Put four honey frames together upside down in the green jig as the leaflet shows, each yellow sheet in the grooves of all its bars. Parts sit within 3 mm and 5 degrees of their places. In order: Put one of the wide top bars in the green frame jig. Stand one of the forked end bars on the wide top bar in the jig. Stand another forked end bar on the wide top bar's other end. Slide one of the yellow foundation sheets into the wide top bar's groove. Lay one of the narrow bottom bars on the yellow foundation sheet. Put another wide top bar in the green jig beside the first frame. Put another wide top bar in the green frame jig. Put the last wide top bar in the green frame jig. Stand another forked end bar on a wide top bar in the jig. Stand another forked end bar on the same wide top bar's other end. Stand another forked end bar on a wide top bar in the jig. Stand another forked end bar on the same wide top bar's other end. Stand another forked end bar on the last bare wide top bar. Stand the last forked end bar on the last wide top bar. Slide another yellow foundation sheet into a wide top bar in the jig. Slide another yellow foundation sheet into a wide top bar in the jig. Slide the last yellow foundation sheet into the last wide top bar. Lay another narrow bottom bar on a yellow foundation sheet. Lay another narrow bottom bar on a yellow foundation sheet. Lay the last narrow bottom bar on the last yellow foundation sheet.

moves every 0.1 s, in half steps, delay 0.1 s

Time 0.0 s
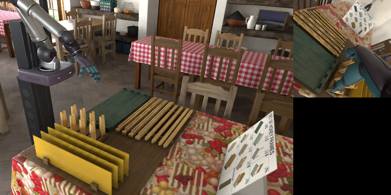C527 R427622542500600500594500465096t515488623i521606624m504606625r487607622l472604602e330529583

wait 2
Ri501500500r500489501l500498501
Ri502500500m501500500r500458494l502476507
Ri502500500m502500500r502437467l506446496
Rm502500500r503451448l507440468
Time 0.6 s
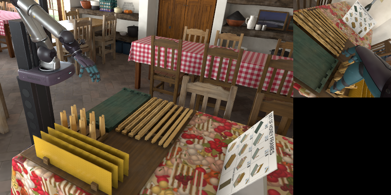C527 R427622542500600500594500465096t515488623i523605624m505606625r487575619l473588608e330529583

Rr502479458l505463455
Rl501490466
hold
Rr500500498l500502495
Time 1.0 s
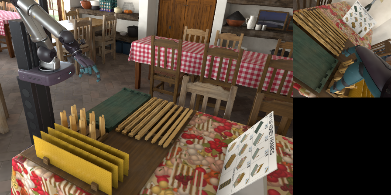C527 R427622542500600500594500465096t515488623i523606624m506606625r490540570l478538563e330529583

R500496500r500500498l500501497
R498486499r500500498l501500498e500486500
R497472501r500500498e500472500
R497454501r500500498e500456500
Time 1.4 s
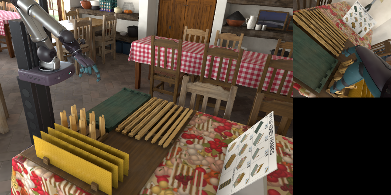C527 R427621542500600500594500465096t515488623i523606624m506606625r490539568l479539560e330527583

R499440502e497448503
R500434500r500501499e496444505
R500436500e499444504
R498442499e499444502
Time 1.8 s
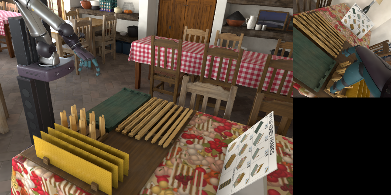C527 R427612542500600500594500465096t515488623i523606624m506606625r490540567l479539560e329521584

R497444501e500444500
R497442501e497444501
R497444501e500444500
R499442502e500444500
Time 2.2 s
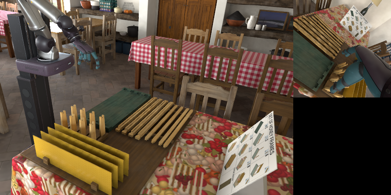C527 R427603542500600500594500465096t515488623i523606624m506606625r490540567l479539560e329512584

R500444500e501444498
R500444500e501444498
R498444499e501444498
R497444501e500444500
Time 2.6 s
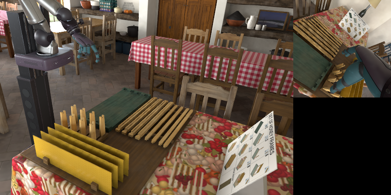C527 R427593542500600500594500465096t515488623i523606624m506606625r490540567l479539560e329501584

R497448501e501444498
R497458501e504446495
R500472500e504460493
hold
